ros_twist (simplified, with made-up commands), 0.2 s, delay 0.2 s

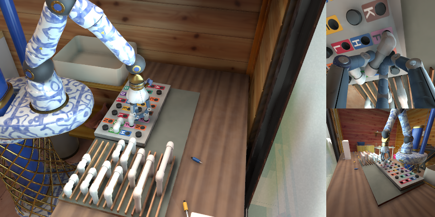R 438 -30 95, 0 0 -100, 48 -88 0, 12, tips 0 -19 146, 6 9 142, -4 10 142. Base. Camera 540 -948 920, 0 76 -65, 100 0 1

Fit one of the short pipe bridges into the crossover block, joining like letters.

twist: {linear: {x: 0.001, y: 0.002, z: -0.054}, angular: {x: 0.00, y: 0.00, z: 0.00}}
gripper: {position: 0.000}
thumb: {thumb_x: 0.000, thumb_y: 0.000, thumb_z: 0.000}
index: {index_x: 0.000, index_y: 0.000, index_z: 0.000}
middle: {middle_x: 0.000, middle_y: 0.000, middle_z: 0.000}
cmd_vel: {linear: {x: 0.000, y: 0.000}, angular: {z: 0.00}}
